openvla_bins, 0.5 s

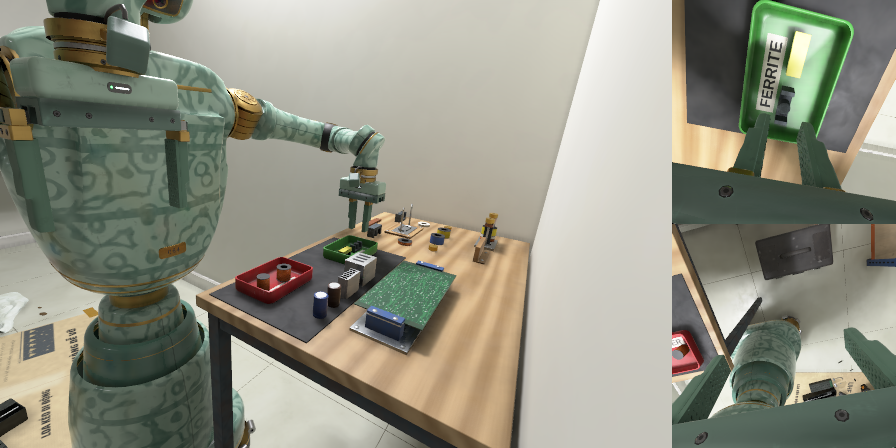R -213 -19 312, -8 95 29, -52 21 -83, 110. L 60 4 835, -7 95 30, -84 -22 49, 28. Base. Camera 316, 8 -95 -29

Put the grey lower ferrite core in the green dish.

128 128 128 128 128 128 255 137 75 132 127 128 130 169 128 128 128
